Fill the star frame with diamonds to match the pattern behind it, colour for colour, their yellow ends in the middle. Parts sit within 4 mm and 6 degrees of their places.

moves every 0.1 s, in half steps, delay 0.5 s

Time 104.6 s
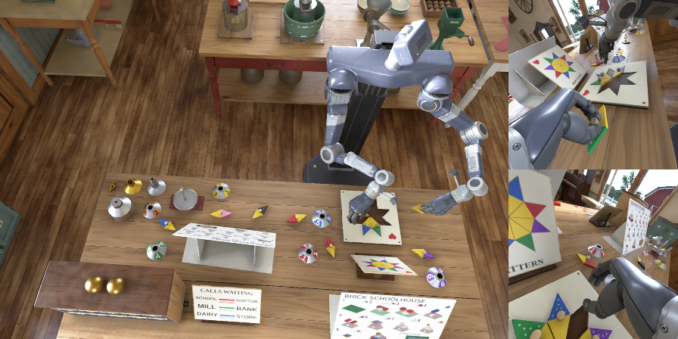C561 R612896401500596471412486454032t514523624i524570625m506571625r490541563l478540557e592881484 L696895416469594514579518558006t515466624i524448625m507442625r490458556l478458551e757856494

R395502518496486501500 L455494510499462498500
R395506518496486501500 L455496510500464500500t500492498m499505498r500499500
R395510518496484501500 L457496509500464500500t500491498m499506498
R397514517496484501500 L457498509499462498500t500490497i499504498m500506497
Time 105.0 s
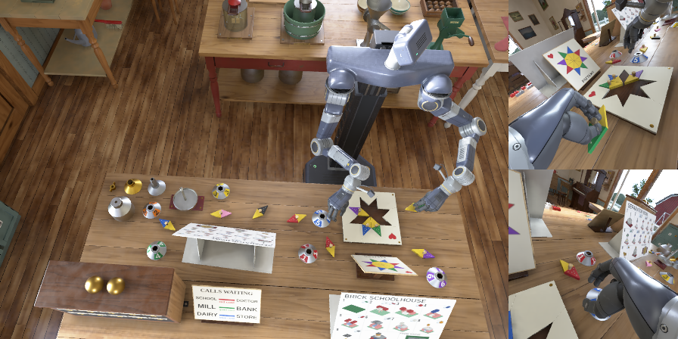C561 R590894405503595468419484444032t515523624i524570625m506571625r490541566l478540559e582888498 L687894417467594505560517578006t515466624i524448625m507442625r490458556l478458551e759857501

R403520516496486499500 L459498509499462498500
R426528511498490499500 L458496507499462498500t500489497i499504499m500507497
R455530508498494501500 L458498507501462498500t500490497m499508497
R479518506 L459500509501464498500t500492498i499502500m499507497
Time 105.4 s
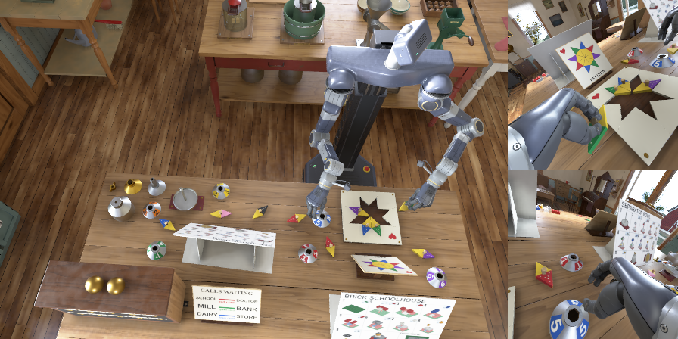C561 R566896408506594466426481436032t515523624i524570625m506571625r490540566l479540559e581891511 L677893419467594496537517592006t515466624i524448625m506442625r490458556l478458551e758859502

L461498508499464498500t500493498
L459498509499462498500t500494498i500501499
L457500509499462498500e432518454
R501500502 L456502507499464498500t500492498e437508449
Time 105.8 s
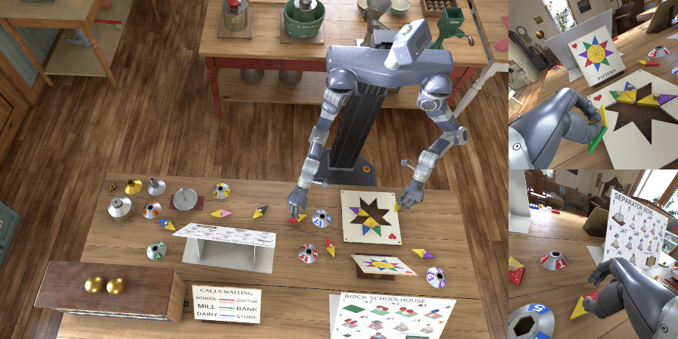C561 R548901411511593464432480429032t515523624i524570625m506571625r490540566l479540559e581892516 L667892420470595487509517598005t515465624i524449625m506441625r490457556l478458551e746872500

L458504507501464498500e434502445
L458504507501464498500e431496444
L456502507500464500500e430490446
L455504510500464500500t499491497i499503500m500507497e427486451
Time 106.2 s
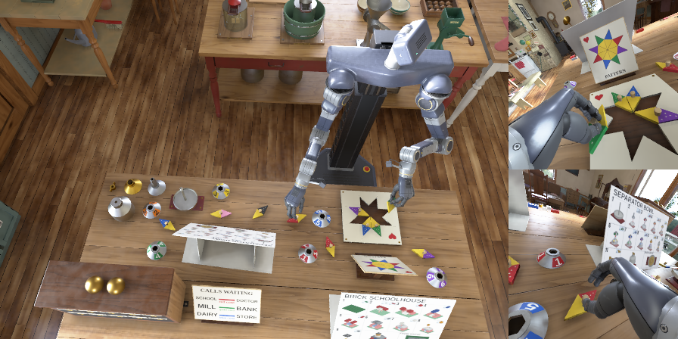C561 R546902411510593464432480429032t515523624i524570625m506571625r490540566l479540559e581892517 L658892422476595480481516597005t515465624i524449625m505442625r490457556l478458551e730881494

L457504509500464500500t499492497i499502499e426484456
L463504508502470499500t499491497i499503499
L469504506502476499500t499490497m500508497
L470504506500478500500e431512520
